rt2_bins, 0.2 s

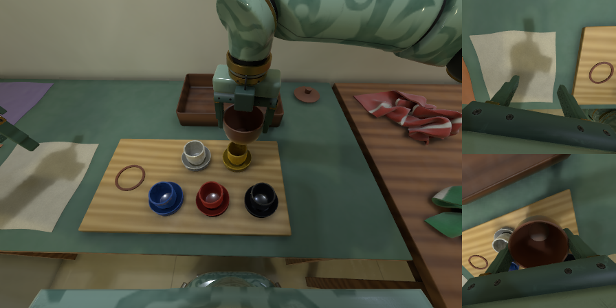R 468 -27 145, 0 0 -100, -15 -99 0, 88. L 425 456 143, 1 0 -100, -27 -96 0, 73. Base. Head 0 56. Camera 193 0 437, 56 0 -83, 0 -100 0

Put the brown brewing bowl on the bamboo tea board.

0 117 156 128 129 128 134 63 128 128 128 128 128 128 86 128 128 128 128 128
